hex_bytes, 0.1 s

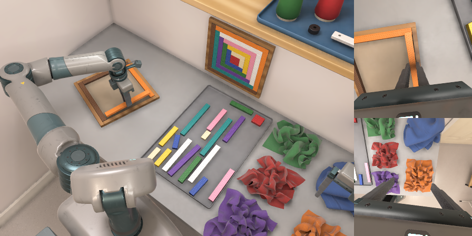R 451 890 330, 0 100 0, 72 0 -70, 128. L -226 1122 902, 5 100 3, 55 0 -84, 21. Camera 1172, -1 81 59, 100 1 0

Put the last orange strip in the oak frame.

8008008008008008000007EE805811800800800FFF
